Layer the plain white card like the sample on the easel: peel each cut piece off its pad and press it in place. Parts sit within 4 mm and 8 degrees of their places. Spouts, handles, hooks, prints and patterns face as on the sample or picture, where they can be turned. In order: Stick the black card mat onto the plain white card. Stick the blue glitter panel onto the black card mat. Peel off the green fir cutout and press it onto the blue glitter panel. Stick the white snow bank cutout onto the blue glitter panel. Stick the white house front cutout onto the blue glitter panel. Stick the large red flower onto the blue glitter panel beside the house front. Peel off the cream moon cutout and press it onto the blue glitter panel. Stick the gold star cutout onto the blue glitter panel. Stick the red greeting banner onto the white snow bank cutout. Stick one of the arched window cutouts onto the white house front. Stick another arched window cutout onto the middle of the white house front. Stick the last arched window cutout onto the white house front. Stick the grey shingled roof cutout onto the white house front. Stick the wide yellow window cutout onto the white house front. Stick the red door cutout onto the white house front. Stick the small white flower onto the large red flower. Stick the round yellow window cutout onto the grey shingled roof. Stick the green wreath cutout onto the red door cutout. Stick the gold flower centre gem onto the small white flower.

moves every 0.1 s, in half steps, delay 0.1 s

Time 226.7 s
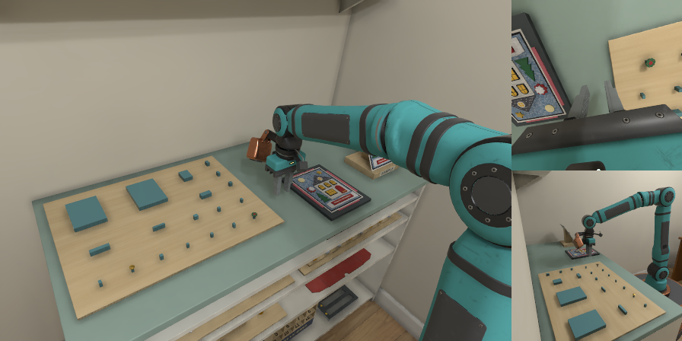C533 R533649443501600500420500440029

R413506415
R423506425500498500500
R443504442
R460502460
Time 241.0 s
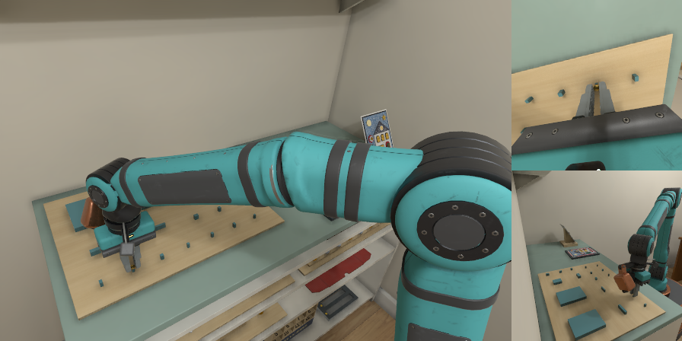C533 R448656375500600500420500439011

R510468507
R522456517
R545456534
R568466552
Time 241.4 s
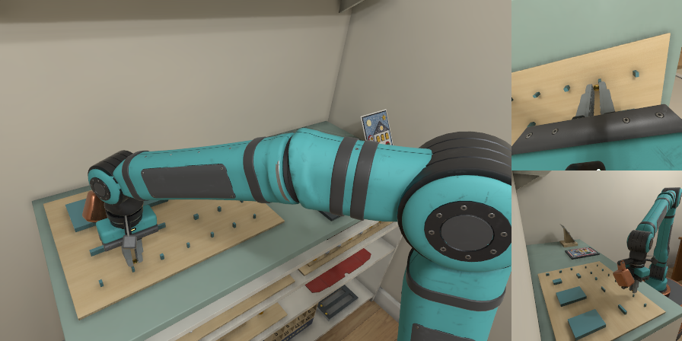C533 R450652377500600500420500439011

R592480570
R607490581
R616494589
R618498590
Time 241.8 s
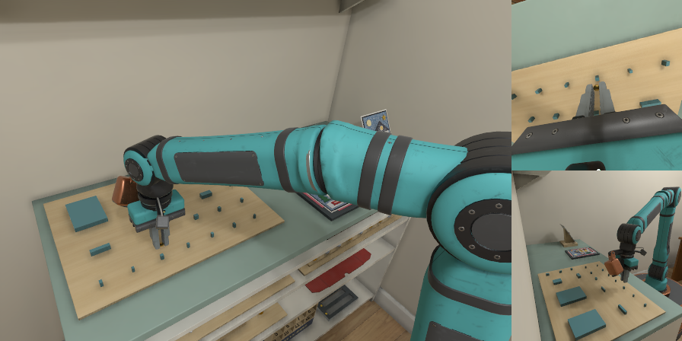C533 R464649389500600500420499439011

R619498591
R619498591
R619498591
R619498591
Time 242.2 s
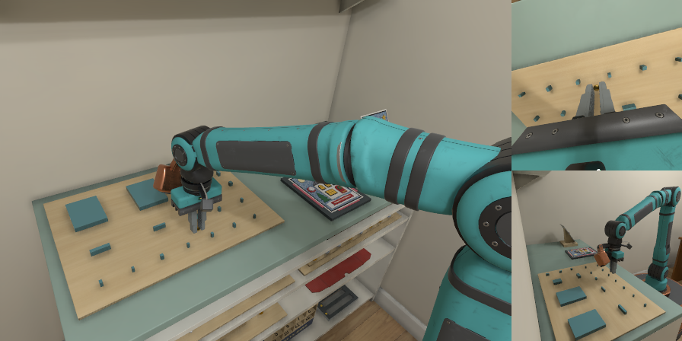C533 R486649405499600499420499439011

R619498591
R619498591
R619498591
R619498591
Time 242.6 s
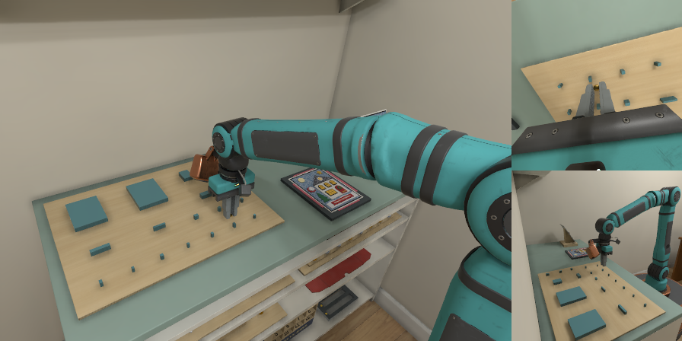C533 R505649420499600499420499439011

R619498591
R619498591
R619498591501502498500
R619498591
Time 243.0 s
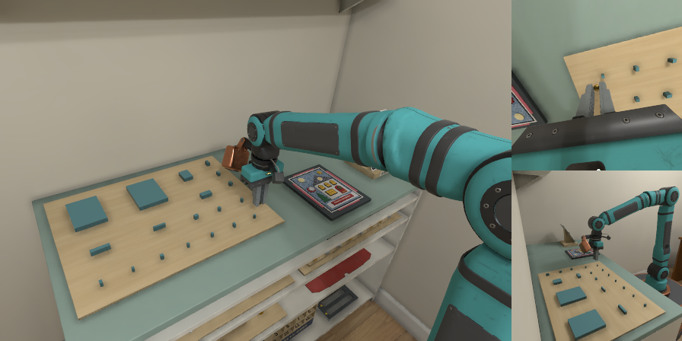C533 R522649434499600499420499439011

R618500592
R619502592
R619506591
R617510590
